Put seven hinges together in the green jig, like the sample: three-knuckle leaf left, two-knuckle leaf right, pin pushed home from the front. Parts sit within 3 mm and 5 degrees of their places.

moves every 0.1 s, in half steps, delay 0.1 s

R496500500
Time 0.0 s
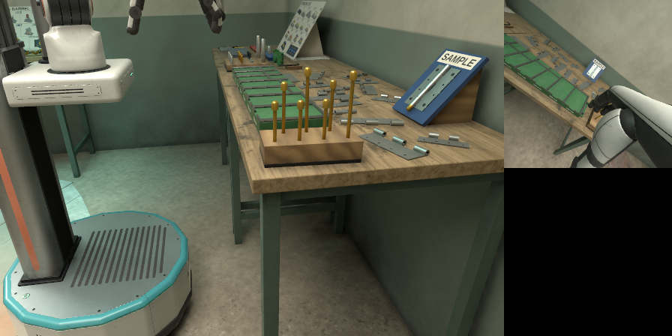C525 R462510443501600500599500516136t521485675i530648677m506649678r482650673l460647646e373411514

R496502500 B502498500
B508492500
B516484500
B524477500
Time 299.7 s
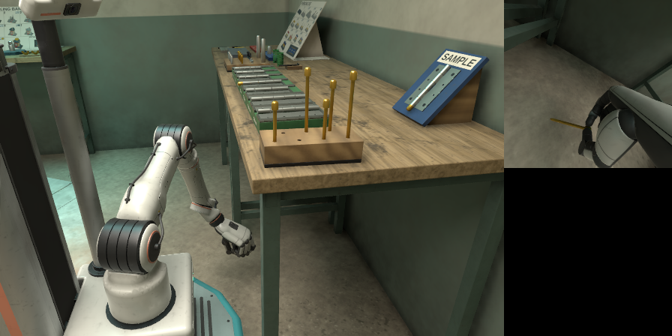C525 R483746552500600500599500483000t525552655i526579657m509563591r485560581l469559574e440595499

hold
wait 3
Ri500496498
hold
R496492498498500500500
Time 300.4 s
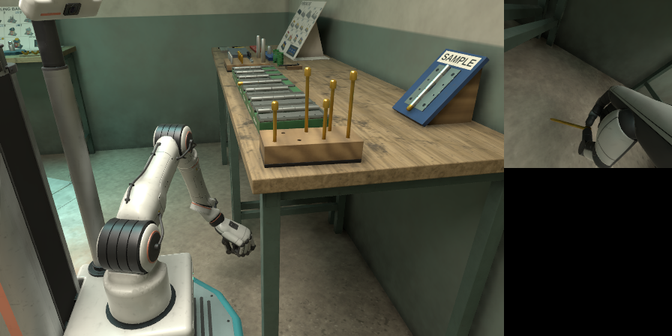C525 R483746552500600500599500483000t525552655i526579657m509563591r485560581l469559574e440595499

R488480497494500502500
R478466495488500503500
R469458490482500503500
R461452488478500503500
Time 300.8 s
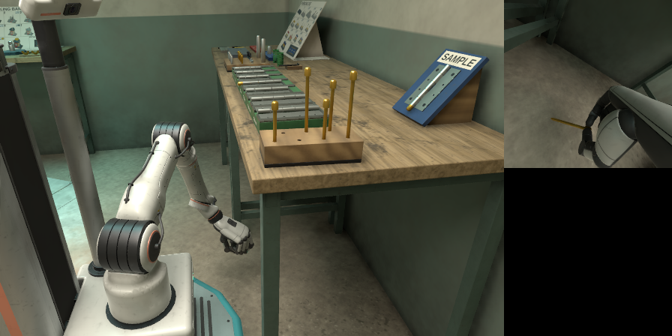C525 R480742551499600495599500483000t525552655i526579657m509563591r485560581l469559574e439593498

R455450487474500503500
R451448487472500506500
R447446487470500506500
R449448483470500506500
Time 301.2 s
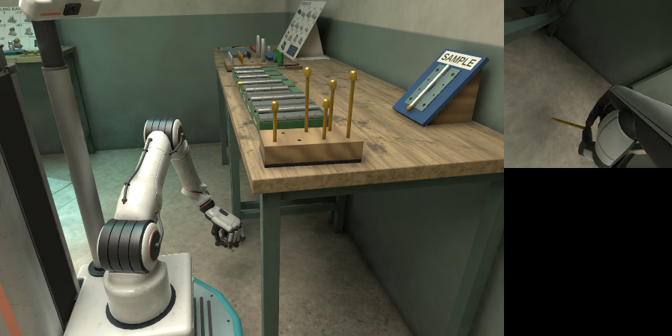C525 R471732548497597478599499483000t525552655i526579657m509563591r485560581l469559574e434589497

R447450483470500506500
R447450483470500506500
R445448483468500506500
R449450483468502506500
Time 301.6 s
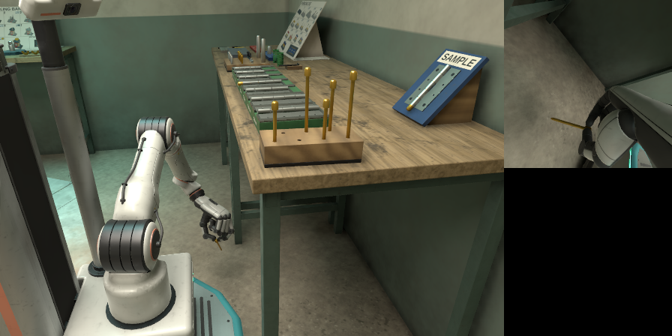C525 R459720543494591458599499483000t525552655i526579657m509563591r485560581l469559574e428588497

R447452483468502506500
R447452483468500506500
R445452483468500506500
R449456483468500506500
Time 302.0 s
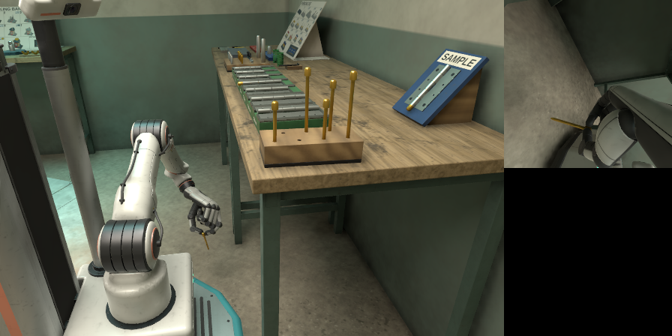C525 R448709539490579439599499483000t525552655i526579657m509563591r485560581l469559574e424591498

R451458483470500506500
R457462482474502505500
R463470486478502503500
R471476488480500503500
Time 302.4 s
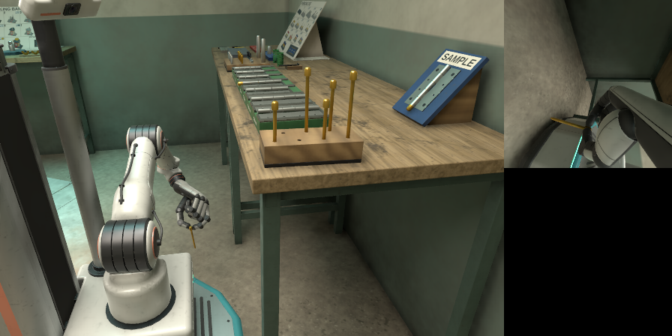C525 R437699535488565425599499483000t525552655i526579657m509563591r485560581l469559574e419596500

R477480489484500503500
R486486493488500503500
R494494496
hold
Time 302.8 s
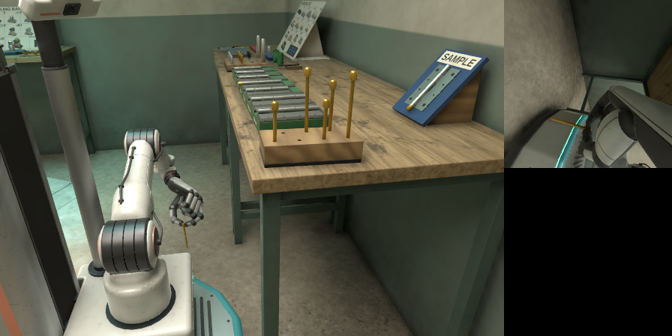C525 R432694533487556418599499484000t525552655i526579657m509563591r485560581l469559574e417599501

hold
hold
R500498498
R500498496
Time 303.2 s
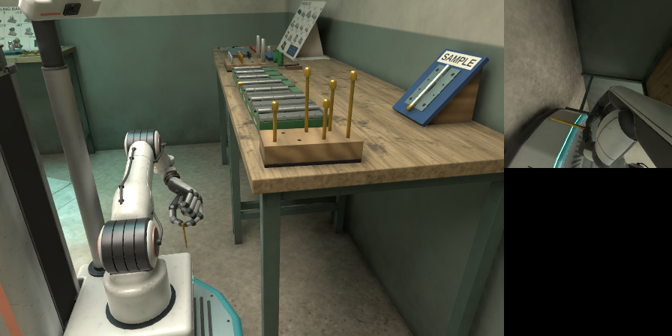C525 R432694533487555418599499484000t525552655i526579657m509563591r485560581l469559574e417600501

hold
hold
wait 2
R502494500
R502486500e500490500
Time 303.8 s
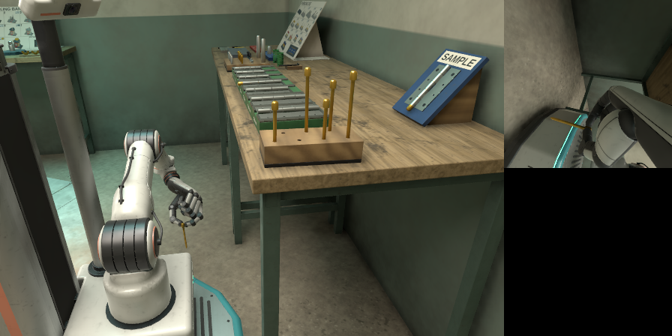C525 R432694532487555418599499484000t525552655i526579657m509563591r485560581l469559574e417599501

R500476498e500480502
R500470498e500474502
R500466500e500470502
R500458500e500462502
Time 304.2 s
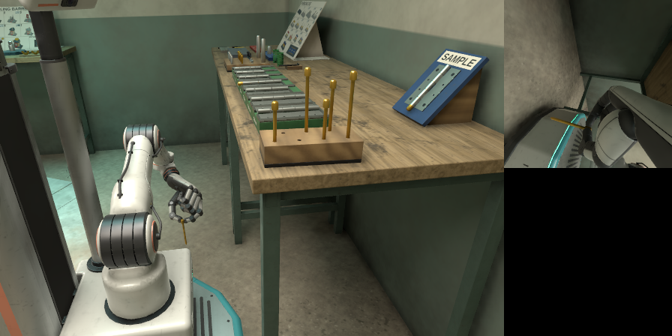C525 R432688532487555418599499483000t525552655i526579657m509563591r485560581l469559574e417595501

R500452498e500456500
R500444498e500452498
R500450500e500458500
R500456500e500462502
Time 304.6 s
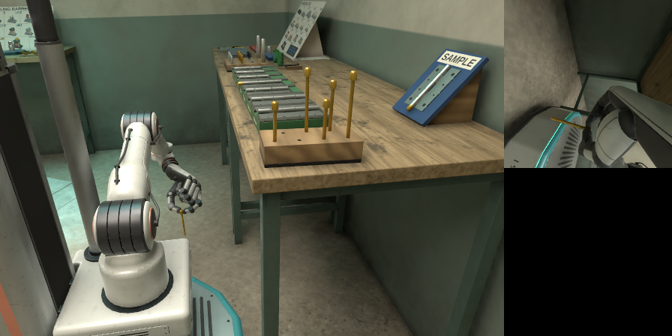C525 R432678532487556418599499484000t525552655i526579657m509563591r485560581l469559574e417585500

R500456498e500460502
R500454498e500458500
R500458498e500462502
R500460498e500464502
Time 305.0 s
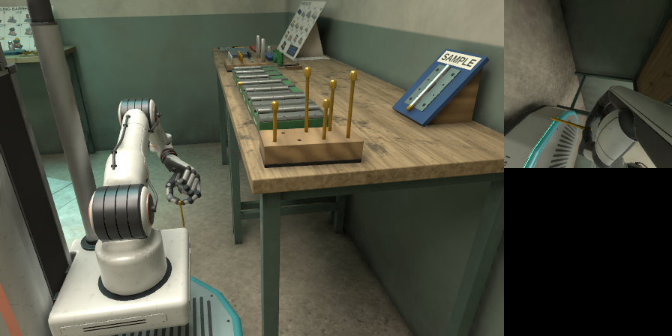C525 R432668532487555418599499483000t525552655i526579657m509563591r485560581l469559574e417576500

R502456500e500462502
R502454500e502460500
R500458498e500464502
R500462498e500466502
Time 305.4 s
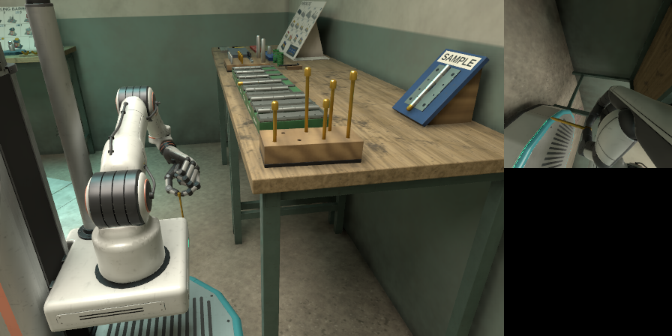C525 R432658532487555418599499483000t525552655i526579657m509563591r485560581l469559574e417565500

R500462498e500464502
R500456498e500462502
R500458498e500464502
R502462500e500466502
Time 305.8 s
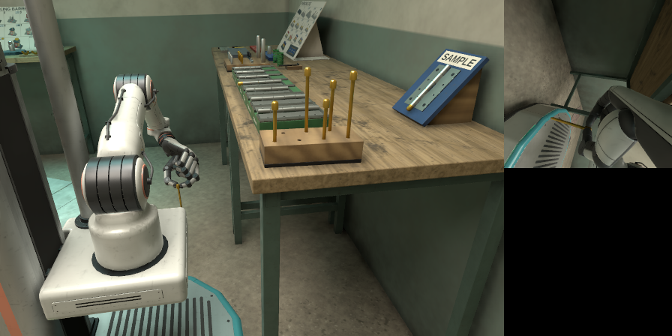C525 R432651532487555418599499483000t525552655i526579657m509563591r485560581l469559574e417558500

R502458498e500462502
R500456498e500462502
R500458498e500464502
R500462500e500466502
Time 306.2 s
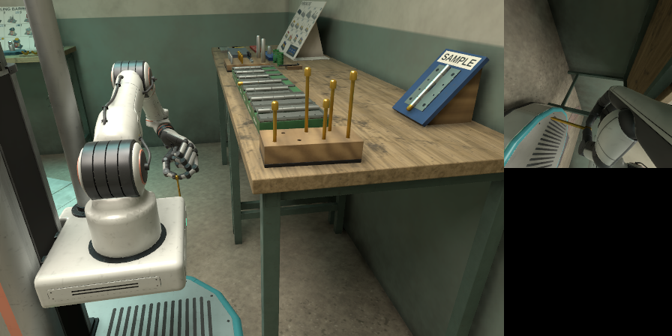C525 R432642532487555418599499483000t525552655i526579657m509563591r485560581l469559574e417549500

R500458498e500462502
R500460498e500464502
R502458498e500464502
R502460498e500464502
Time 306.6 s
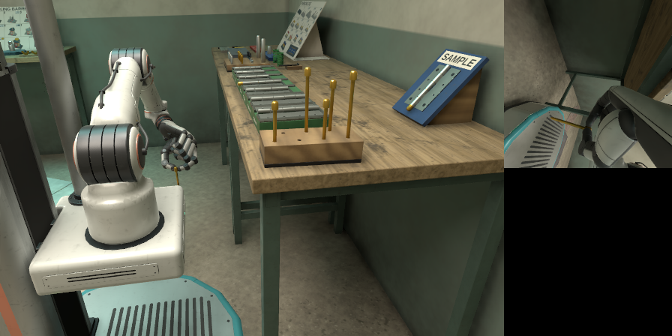C525 R432632532487555418599499484000t525552655i526579657m509563591r485560581l469559574e417539500

R500460498e500464502
R500458498e500462502
R500454500e500460502
R502454498e500460502
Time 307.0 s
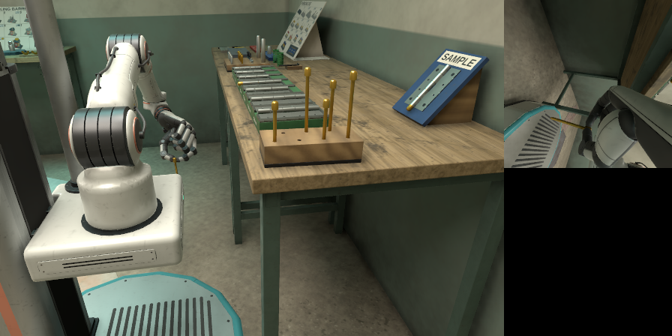C525 R432625532487555418599499483000t525552655i526579657m509563591r485560581l469559574e417532500

R502456498e500462502
R500460498e500464502
R500458498e500462502
R500458498e500464502
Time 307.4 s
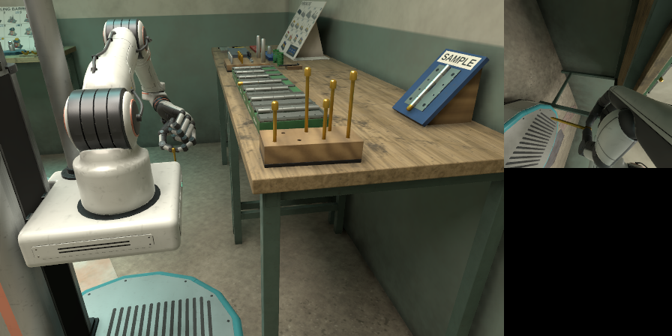C525 R432616532487555418599499483000t525552655i526579657m509563591r485560581l469559574e417523500

R500462498e500466502
R500472498e500472504
R502480498e500480504
R502486498
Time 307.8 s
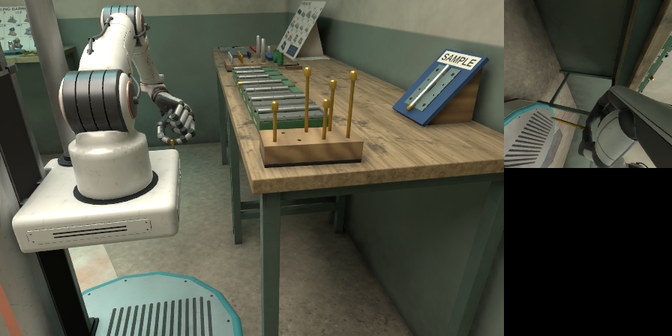C525 R431608532487555418599499483000t525552655i526579657m509563591r485560581l469559574e417515501

hold
hold
hold
hold
R502478496502506500500
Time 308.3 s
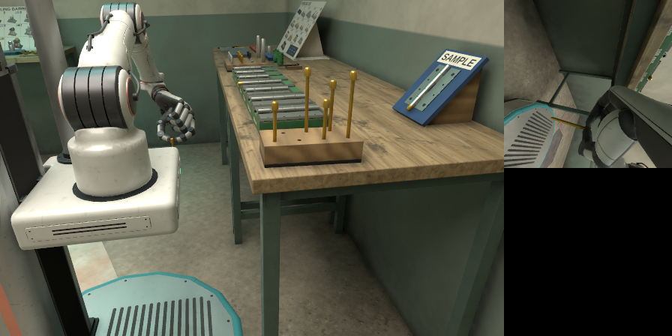C525 R432607532487555418599499483000t525552655i526579657m509563591r485560581l469559574e417513501

R502460494504514500500
R508444492508522500500
R513438487510530497500
R517430483510538497500
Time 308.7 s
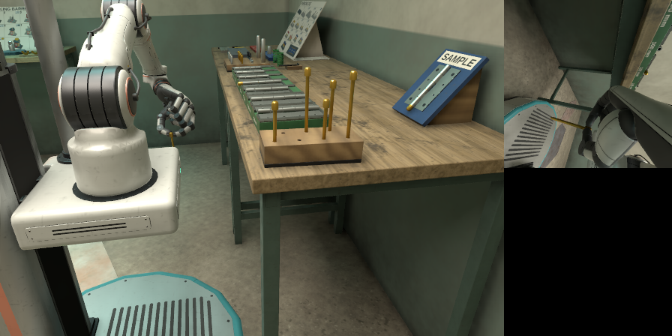C525 R432601532480558421597499474000t525552655i526579657m509563591r485560581l469559574e420507499

R517430481510542499500
R519428479510544499500
R521426479508544498500
R521430477506544498500
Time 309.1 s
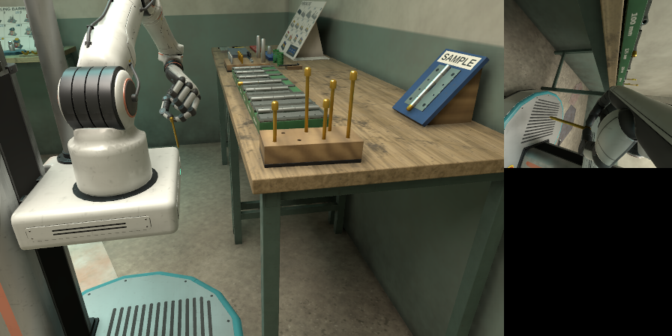C525 R434586529459565437585501447000t525552655i526579657m509563591r485560581l469559574e429494492

R521432477506544500500
R523434475504544500500
R525432475504544500500
R526434472502544500500
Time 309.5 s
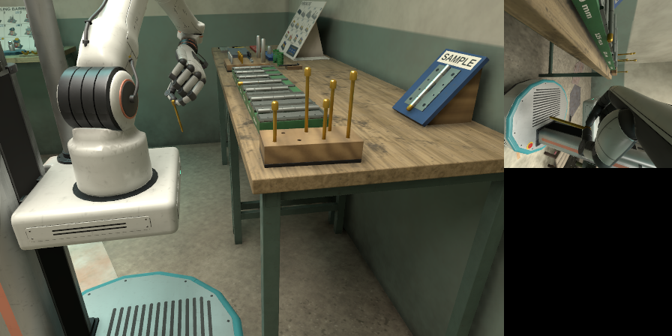C525 R438571526442570458562504422000t525552655i526579657m509563591r485560581l469559574e437482483

R528436470502544502500
R532438470502544502500
R536438468502546502500
R540440464502546502500t500503499i501496497
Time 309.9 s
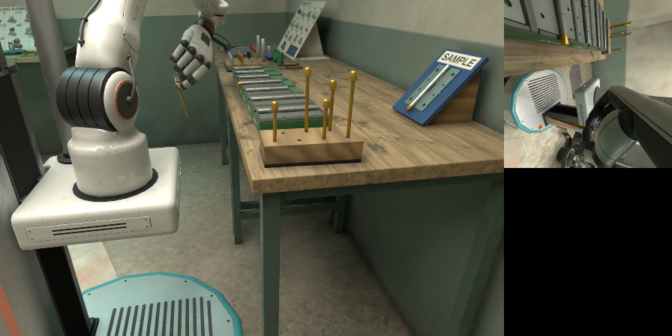C525 R444556521431571485528507404000t525552655i526579657m509563591r485560581l469559574e445470467

R540442462500544504500
R544444459500544506500
R546448459502544506500
R548452455502542504500
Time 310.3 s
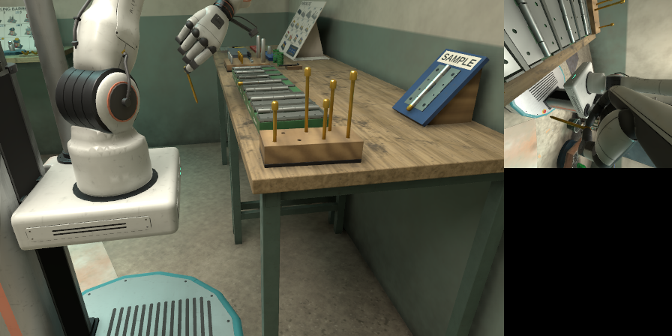C525 R454543515429569511494510401000t525552655i526579656m509563591r485560581l469559574e449463453

R549454453502542504500
R551458451502542504500
R553462447504540504500
R551466447504538504500
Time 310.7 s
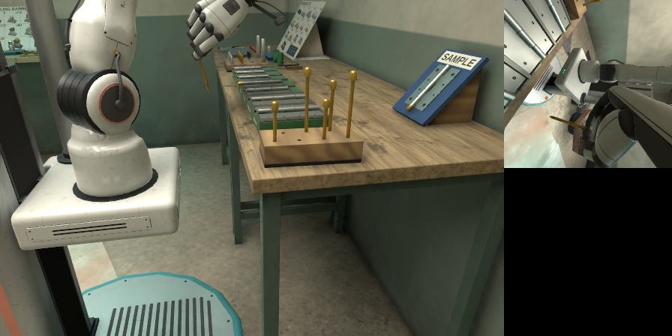C525 R464534508434567533465512407000t525552655i526579656m509563591r485560581l469559574e449459442

R551470445504538502500
R551474441504538502500
R551476439504538502500
R549478439504538502500
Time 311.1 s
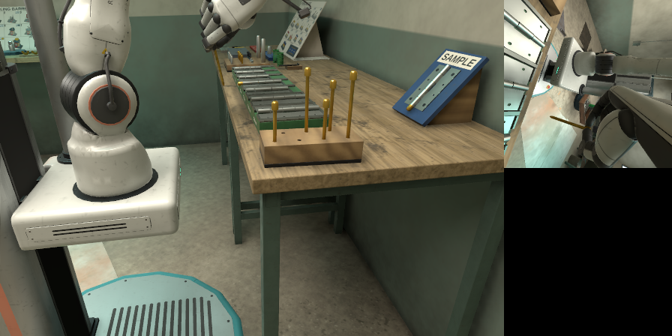C525 R477527496447564557436515424000t525552655i526579656m509563591r485560581l469559574e446455428

R547482437504538502500
R545484437504540502500
R544486433504540500500
R540488434502540502500
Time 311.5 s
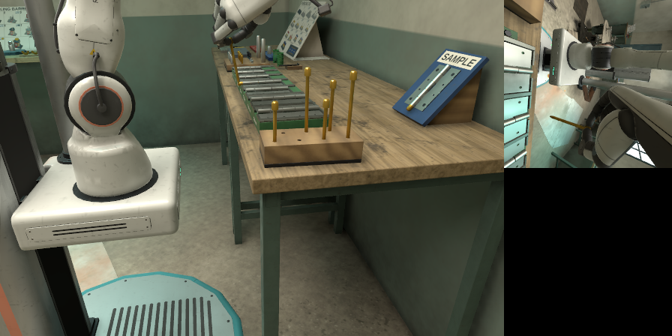C525 R487523484464561571418516445000t525552655i526579656m509563591r485560581l469559574e442453423

R538490432502540502500
R538494430502540502500
R536496430502540502500
R534498430502542504500
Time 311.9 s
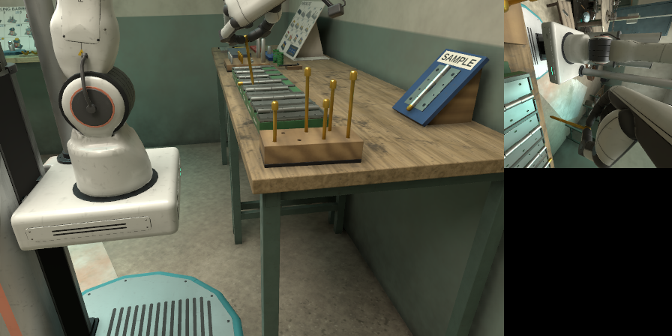C525 R499521469489558581404515476000t525552655i526579656m509563591r485560581l469559574e436452417

R532500428502542504500
R528502428500540504500
R526502426500540504500
R522504427502538506500
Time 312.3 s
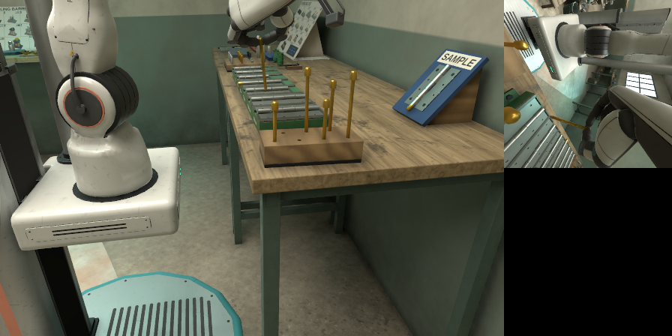C525 R506521455510556582401512503000t525552655i526579656m509563591r485560581l469559574e433452416

R520508427502538506500
R518510427502538506500
R516512427502538506500
R512514431500534506500
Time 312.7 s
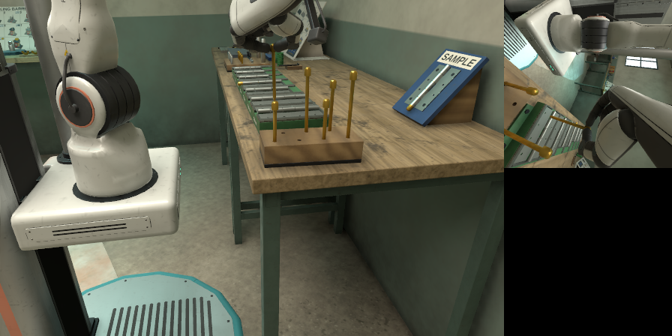C525 R512523438531555578406507532000t525552655i526579656m509563591r485560581l469559574e432452415

R506518438500532504500
R503520450502526502500
R502522462500520502500
R501524476500514502500
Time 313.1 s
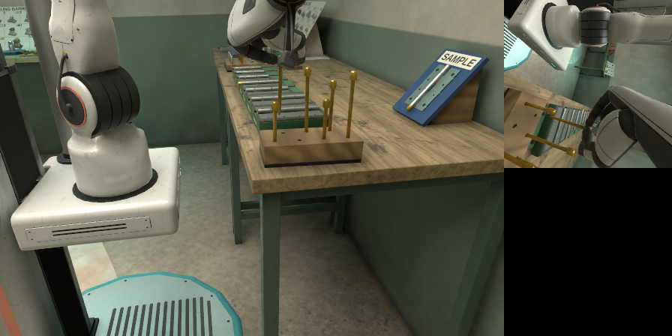C525 R515527425546555570416503554000t525552655i526579656m509563591r485560581l469559574e432452414

R499520488500508502500
R500512494
hold
hold
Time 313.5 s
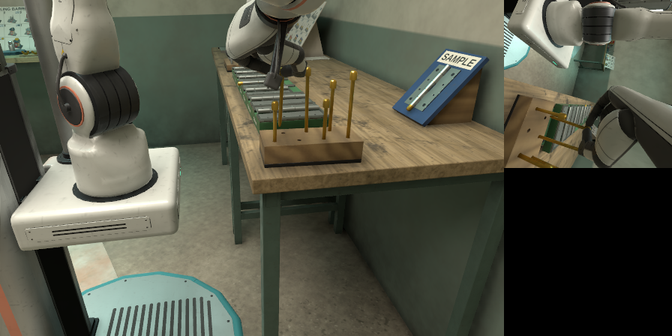C525 R515531421550555567419501559000t525552655i526579656m509563591r485560581l469559574e433452413

R498500500498500500500
hold
R500498500
hold
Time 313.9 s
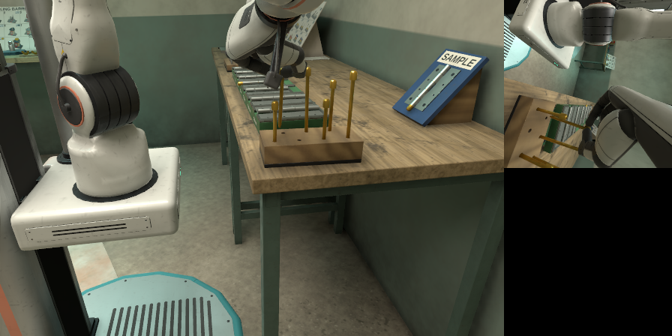C525 R515531421550555567419502559000t525552655i526579656m509563591r485560581l469559574e432452414

hold
hold
hold
R500504498502500498500
R502510496504500498500
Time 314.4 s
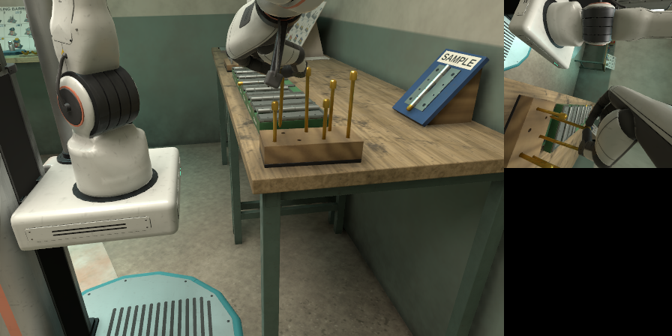C525 R515531421550555567419502559000t525552655i526579656m509563591r485560581l469559574e432452414

R504512494506500498500
R504510494
R500504496502500498500
hold
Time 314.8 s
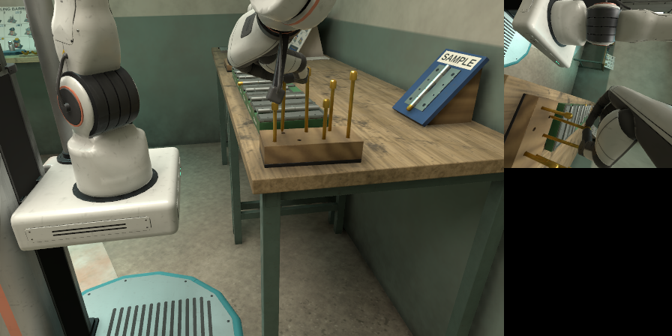C525 R516533419551552568419501559000t525552655i526579656m509563591r485560581l469559574e435452412

hold
R500500500
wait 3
R498500502
hold
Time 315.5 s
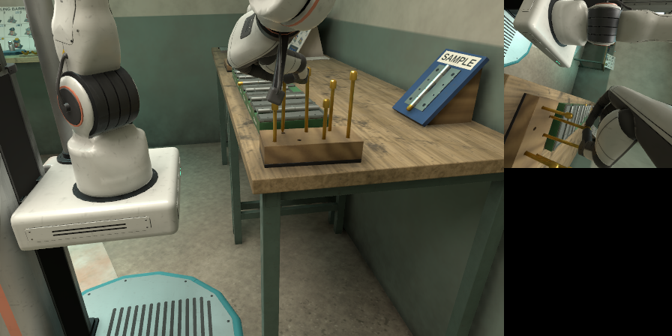C525 R516533419551552569419501559000t525552655i526579656m509563591r485560581l469559574e435452412

hold
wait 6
R500498500496500500500
R500496502490500501500
R500496502488500499500
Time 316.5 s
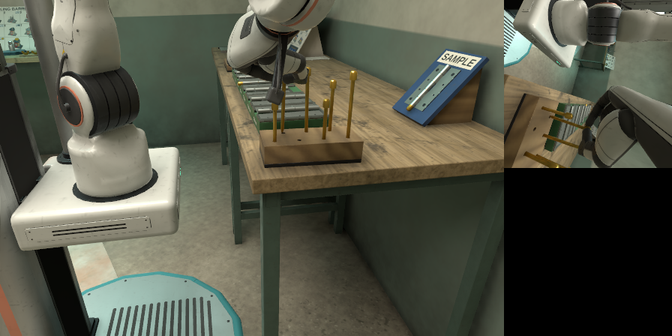C525 R516533420551553568419502559000t525552655i526579656m509563591r485560581l469559574e434452412

R498498502490500499500
R498500504494500500500
R500504508
R500506508
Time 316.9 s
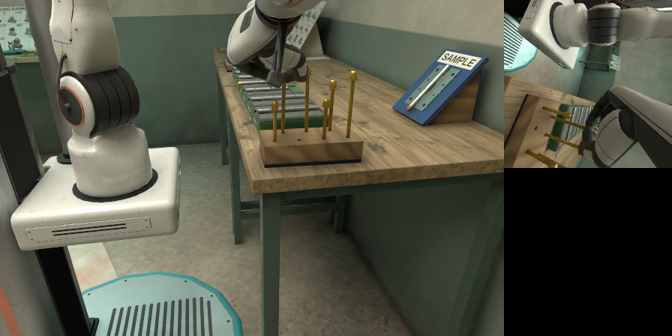C525 R516533420551557564419506559000t525552655i526579656m509563591r485560581l469559574e431452414

R500504508
R500504506
R500506506
R500506502
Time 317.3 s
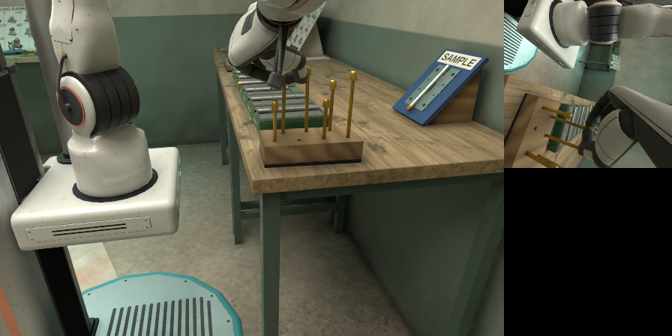C525 R516535422551558564419506559000t525552655i526579656m509563591r485560581l469559574e431452414

R498506498
R498510498
R500512498
R500510498
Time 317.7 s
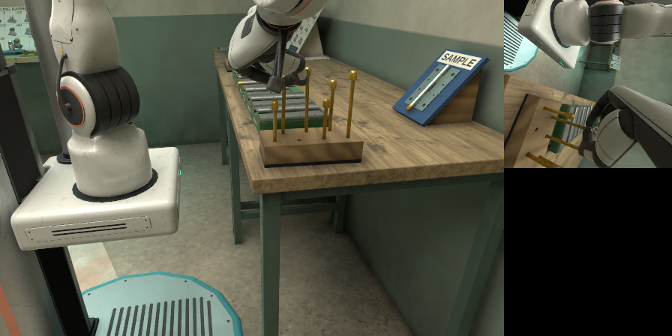C525 R516536422551557564419506559000t524552655i526579656m509563591r485560581l469559574e432452414

hold
hold
R500502500
Ri500499500
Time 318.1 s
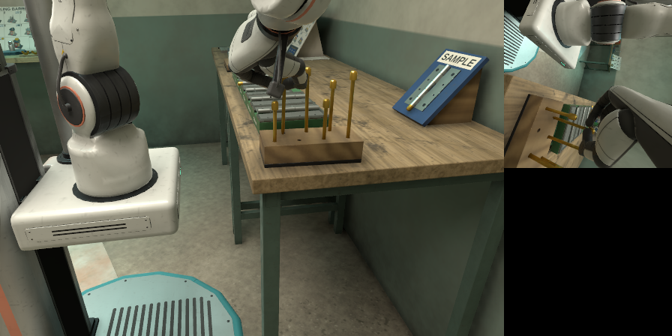C525 R516537422551557564419506559000t524552655i526578655m509563591r485560581l469559574e432452414

Rt500501499i500500501m500500502r500500501l501499501
Rt500501499
Rt500501501i500500502m499499514r500497512l501497510
R500496500t500503501i500497501
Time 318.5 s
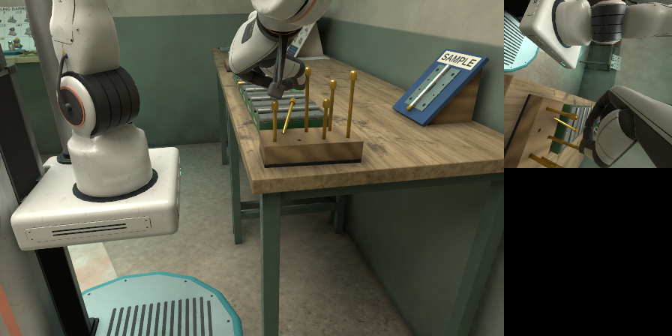C525 R516537422551557564419506559000t525555653i527576655m509563593r486560582l469558575e432452414

R500490500t500503501i500497501r500498509
R498484500t499500500i500499500
R498480500t500502499i500498499m500500499r500500499l500500499
R500486500m500500496r500500496l500501497
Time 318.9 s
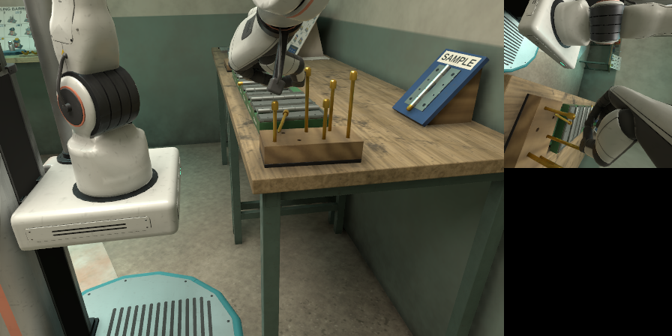C525 R516536422551558564419506559000t525557655i527576657m509562605r486557594l470555584e432452414

Rt501504498i501496498m500500495r500500496l501501496
R500500500500500500500t500502499i500498499m500500495r500500496l501501496
Ri500498499m500500496r500501496l501501497
Rm500500496
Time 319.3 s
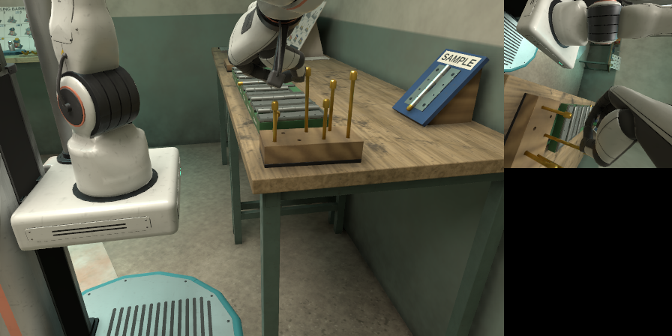C525 R516534422551558564419506559000t525557654i527575657m509562600r486557589l470556580e431452414

Rm500500498r500501498l500500499
Rr500501499
hold
hold
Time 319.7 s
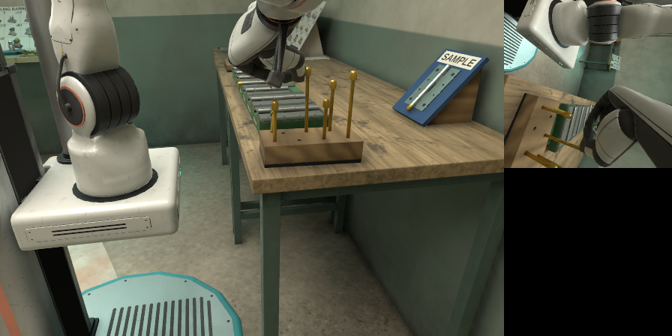C525 R516534422551558564419506559000t524557654i526575657m509562597r486558586l469557578e431452414

Rt500501499i500499499
hold
hold
hold
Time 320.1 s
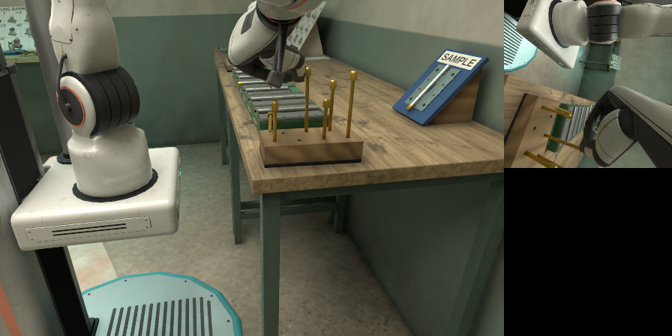C525 R516534422551558564419506559000t524557654i526575656m509562597r486558586l469557578e431452414

hold
R500496502
R499482512t501500500i500501500m499500501r500500501
R495464524498498502500t500495500i500506500m499500503r500500503l501500502
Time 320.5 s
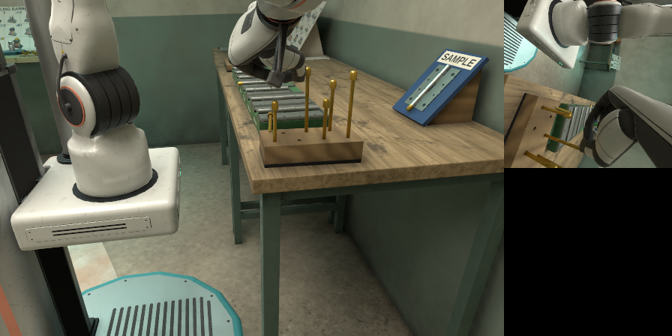C525 R516534422551558564419506559000t524557654i527575656m509562597r486558586l469557578e431452415

R493450544492494506500t500490501i499511500r500498505l500500504
R494450562483488511500t500490500i499511500m500500503r500498505
R498462568471480520500t500494500m500500503r500499504
R500482564459472526500m500500503l500500502
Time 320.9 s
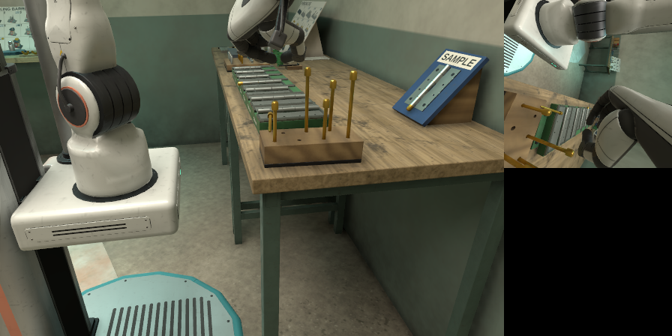C525 R515525431546564562417506555004t524548655i526585656m508562600r486557591l469557582e425452418

R503508560452468529500i499501500m500500503r500501502
R503532556449468525500m500500503l501499501
R501556552449468523500l501499501
R499576548447468519500
